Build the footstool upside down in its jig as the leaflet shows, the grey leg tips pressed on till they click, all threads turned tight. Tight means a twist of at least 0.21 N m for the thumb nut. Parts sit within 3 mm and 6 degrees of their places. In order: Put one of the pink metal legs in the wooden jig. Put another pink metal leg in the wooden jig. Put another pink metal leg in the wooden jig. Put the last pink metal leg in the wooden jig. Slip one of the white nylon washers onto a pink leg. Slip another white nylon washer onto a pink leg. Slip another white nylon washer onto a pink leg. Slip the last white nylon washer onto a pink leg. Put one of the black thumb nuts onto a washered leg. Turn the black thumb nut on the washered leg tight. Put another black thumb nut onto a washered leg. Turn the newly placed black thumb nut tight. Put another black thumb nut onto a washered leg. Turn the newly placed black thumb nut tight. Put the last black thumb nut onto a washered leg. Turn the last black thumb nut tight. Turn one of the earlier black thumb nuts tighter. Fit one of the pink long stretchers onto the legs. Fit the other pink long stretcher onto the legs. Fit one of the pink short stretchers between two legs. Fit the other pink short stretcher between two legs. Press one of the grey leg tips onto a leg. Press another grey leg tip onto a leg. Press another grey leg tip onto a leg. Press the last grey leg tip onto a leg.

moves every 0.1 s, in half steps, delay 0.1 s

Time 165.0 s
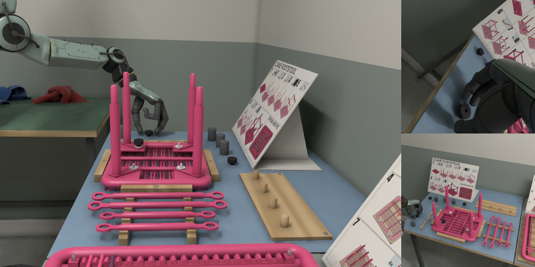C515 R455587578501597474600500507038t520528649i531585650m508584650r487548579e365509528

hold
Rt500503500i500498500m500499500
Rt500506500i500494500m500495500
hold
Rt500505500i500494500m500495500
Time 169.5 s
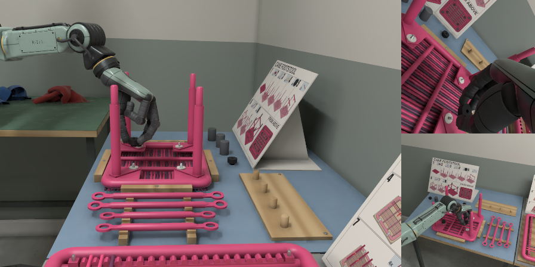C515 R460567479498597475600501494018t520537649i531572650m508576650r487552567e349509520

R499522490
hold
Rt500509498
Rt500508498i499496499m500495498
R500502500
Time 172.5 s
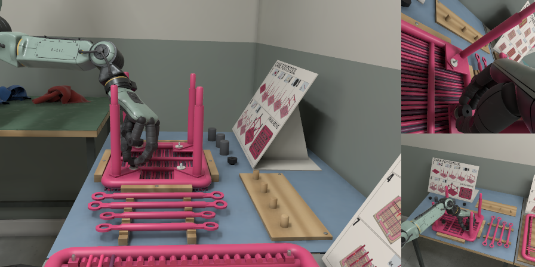C515 R460578477487597479585500447022t519534649i531573650m508577650r487552567e356510518

Ri500508500r500499506
Rt500498500m500503500r500499506
Rt500501500r500499507
Rr500499506
R500500500498500500500r500498505
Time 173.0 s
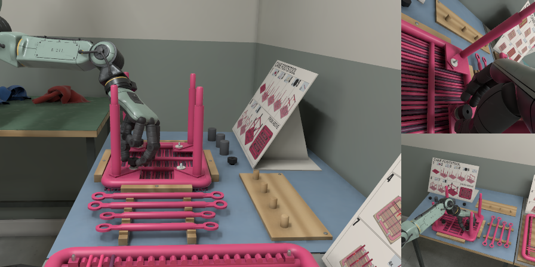C515 R460578477487597479585500447034t519529649i531582650m508582650r487550574e356510518

R500500500494494503500r500499503
R500502502489488507500
R500502504485484508500
R502502504485482508500
R500502502487484508500
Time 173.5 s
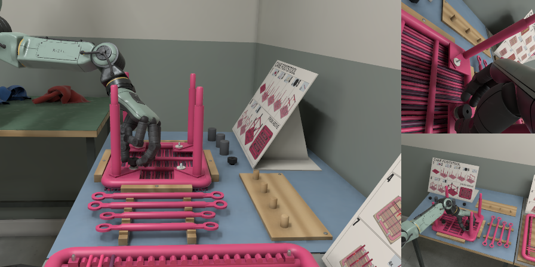C515 R461578477485594470589499454033t519530649i531582650m508582650r487549579e356510518

R502502502489488505500
R508502503494492503500
R517500504
R525500505500500500500
R533500506
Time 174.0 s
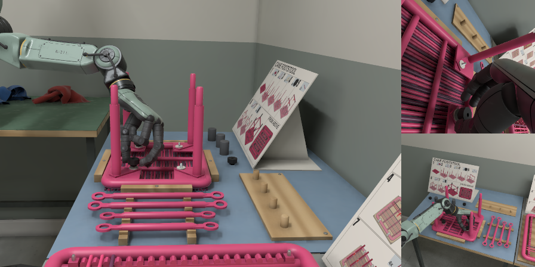C515 R462578477484591461593500463035t519528649i531582650m508582650r487549579e358510518

R538498501t502506499
R537498491t502509498
R530500478t500512498
R518500470t498513498
R504500465t493513498
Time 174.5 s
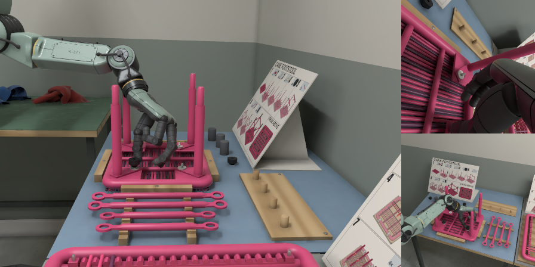C515 R470578477484591461592500462039t526524649i531582650m508582650r487549579e366509517

R488500465t491508498
R475502477t495500500
R469500490t497496501
R466502504t498492502
R467504514t500490502
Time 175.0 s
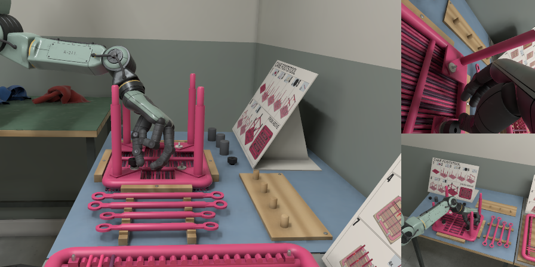C515 R468578470484591461593500462022t517540646i531582650m508582650r487549579e364509516

R475504523t501488502
R484506530t504486503
R498504534t508485503
R512502535t513488503
R528502527t516496501
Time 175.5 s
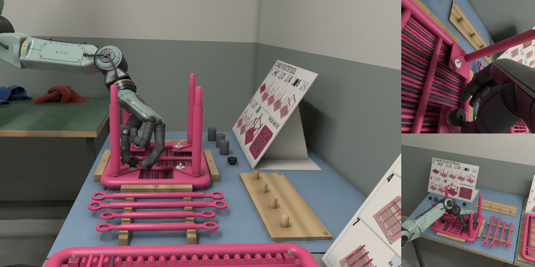C515 R463578475484591461593500463036t508526648i531582650m508582650r487549579e359509517

R535502510t511502500
R535500492t508507500
R528500480t504511499
R517500472t499514499
R504500469t497512499
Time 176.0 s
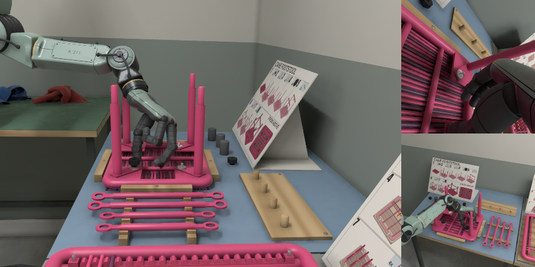C515 R470579477484591461593500462042t528521650i531582650m508582650r487549579e366509517

R490500469t495509499
R477502475t492504499
R466502486t490499500
R464502498t489496500
R463504513t489490502
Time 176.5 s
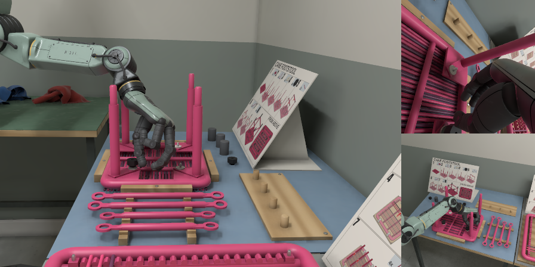C515 R469578470485591461593500462021t526541646i531582650m508582650r487549579e364509516

R469506524t493485503
R480506531t498480504
R494508533t503479504
R510506531t508481503
R523506525t512488503
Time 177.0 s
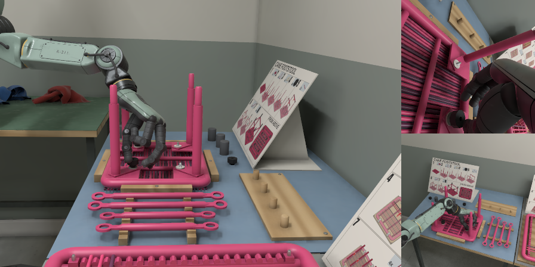C515 R463578475484591461593500462032t505531647i531582650m508582650r487549579e359509517

R532506512t517497502
R536506498t520505502
R530508482t522514501
R521508473t520521500
R510510469t517530499
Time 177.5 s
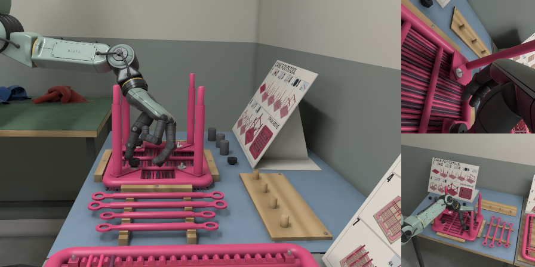C515 R469577477483590461593501462059t514504649i531582650m508582650r487549579e366509517

R500512468t514538498
R490516471t510545497
R481518478t508549495
R480516488t506551493
R488504503t505546490
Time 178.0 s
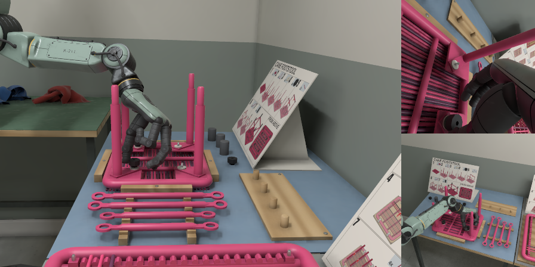C515 R465578471481591462592504462050t524513650i531582650m508582650r487549579e364509516

R495500521t506538490
R504498530
R511496523t509521493
R516496516t511517494
R518494512t513515495
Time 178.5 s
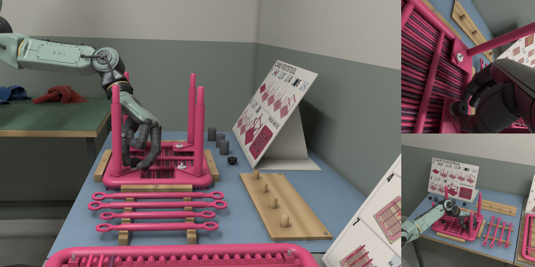C515 R460579473483591461593501463022t516541647i531582650m508582650r487549579e357510518

Rt514513495
Rt515511496
Rt515510496
Rt516510496
R523496519t516511496
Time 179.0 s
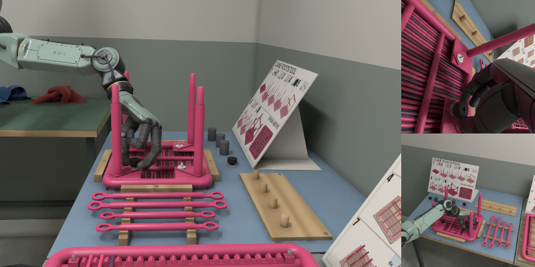C515 R461579474484591461593501463026t517536647i531582650m508582650r487549579e358510518

R531496526t515511497
R541496523t515514496
R546500510
R539502491t503512497
R526502479t492494502
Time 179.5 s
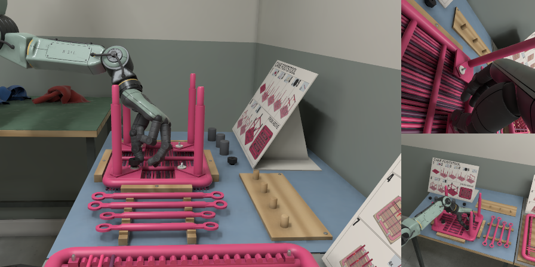C515 R468579479484591461593500463021t533542645i531582650m508582650r487549579e363509517

R511498472t488487504
R501498472t488487504
R491500477t493492502
R480502482t495494501
R469502490t495493501
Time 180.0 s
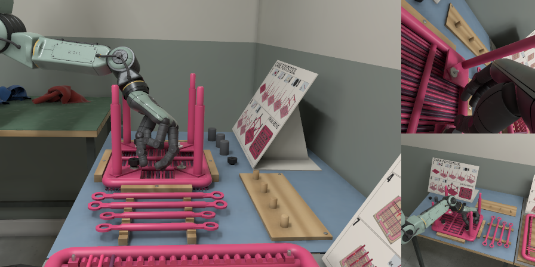C515 R471579472484591461593500462028t523535648i531582650m508582650r487549579e367509516

R464502498t496492501
R463504513t497490501
R471506526t500488502
R486506534t503488502
R500504534t507491502
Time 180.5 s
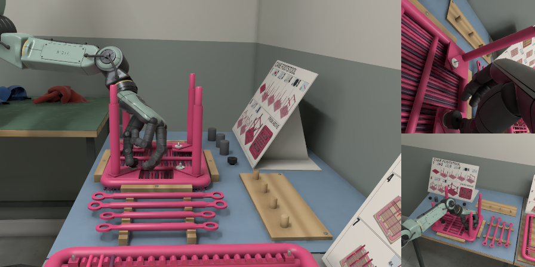C515 R464579472484591461593500462031t512532648i531582650m508582650r487549579e360509517

R516502528t510497501
R527500521t510503500
R533498508t509507500
R534500496t506510499
R530500482t503514499
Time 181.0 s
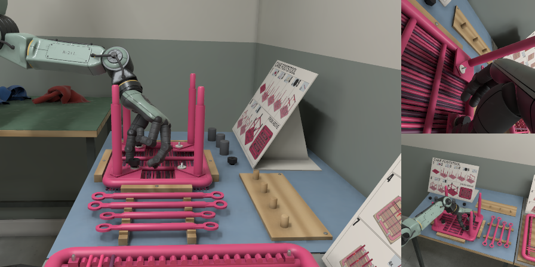C515 R467579478484591461593500462046t521517650i531582650m508582650r487549579e363509517

R523500471t499517498
R506500467t496515498
R492500467t493513498
R477500477t491505499
R466500488t492499500
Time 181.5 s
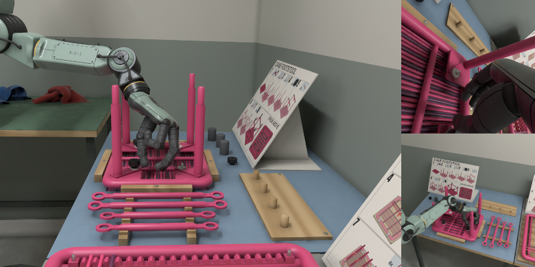C515 R471579472484591461592500462026t526537648i531582650m508582650r487549579e367509516

R464502502t492494501
R467504512t495491502
R473504524t498487503
R482506532t502483504
R496506535t505482503
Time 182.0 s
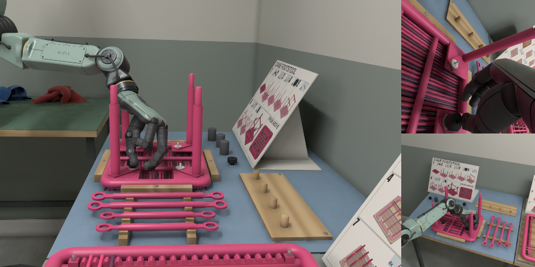C515 R464578472485591461593499462021t513542646i531582650m508582650r487549579e360509517

R510504535t510483503
R524504529t514489502
R534504516t519499502
R536502496t515505501
R530500482t511511500
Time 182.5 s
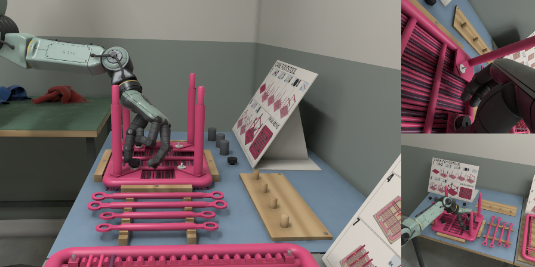C515 R467579478484591461593500462047t516515649i531582650m508582650r487549579e363509517

R519500472t505516499
R510498469t501519498
R509496475t498519498
R510496483t494521498
R508488487t490518498
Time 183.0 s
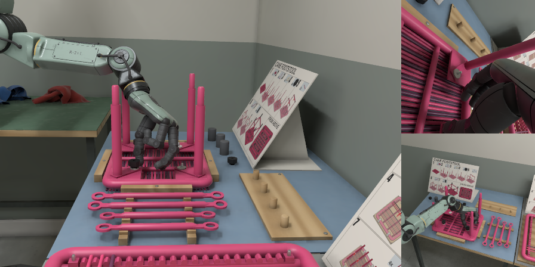C515 R471579474484591462592501462041t536522649i531582650m508582650r487549579e368509516

R501482496t489503500
R491480505500494498500t491495501
R481484510502490500500t494493501
R477492511504482500500
R477498509506474499500
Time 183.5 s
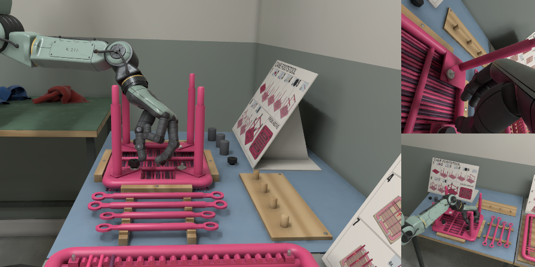C515 R470575473486591461594500466030t520533649i531582650m508582650r487549579e365509516

R473502507508470499500t500499500
R473502507510468499500
R473500507508468499500
R473500507508470499500
R475500507508472499500
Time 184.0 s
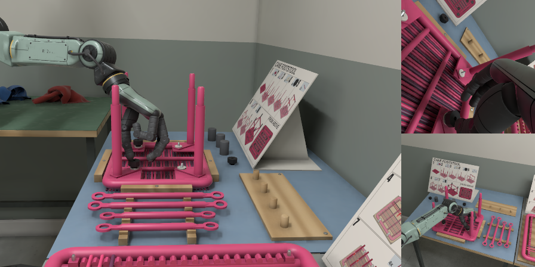C515 R464575475497594465600501493032t520531649i531582650m508582650r487549579e354510518

R481500506506478499500
R488502503504488500500
R496502500502496500500
R500500500
hold
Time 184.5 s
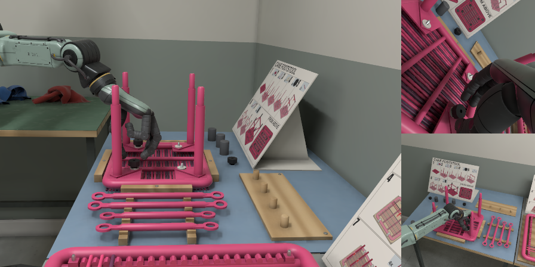C515 R460575477504595470599500510032t520531649i531582650m508582650r487549579e350509520

Rt500501500i500499500m500499500
R500506500
R500514500
R502516500
R502514500t500501500i500498500m500499500
R500512500500504500500t500504500i500495500m500496500
